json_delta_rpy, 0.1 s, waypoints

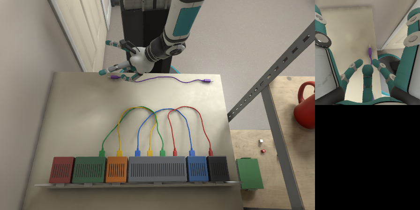R 287 -177 73, -16 -68 -72, -43 70 -57, 94, tips 0 -124 123, 112 -36 129, 12 16 147, 13 -17 93, -20 -6 146. Base. Camera 768 -174 756, -41 13 -90, 19 98 6

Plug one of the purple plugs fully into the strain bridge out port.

{"arm": {"position": {"x": -4.9, "y": 1.3, "z": -2.7}, "rotation": {"roll": 0.2, "pitch": 0.4, "yaw": -2.0}, "thumb": {"thumb_x": 0.0, "thumb_y": 0.3, "thumb_z": -0.5}, "index": {"index_x": 0.0, "index_y": 0.0, "index_z": 0.1}, "middle": {"middle_x": -0.1, "middle_y": 0.0, "middle_z": 0.0}, "ring": {"ring_x": 0.0, "ring_y": 0.1, "ring_z": -0.1}, "little": {"little_x": 0.1, "little_y": 0.1, "little_z": 0.0}}, "base": {"forward": 0.0, "left": -0.2, "turn_left": 0.0}}
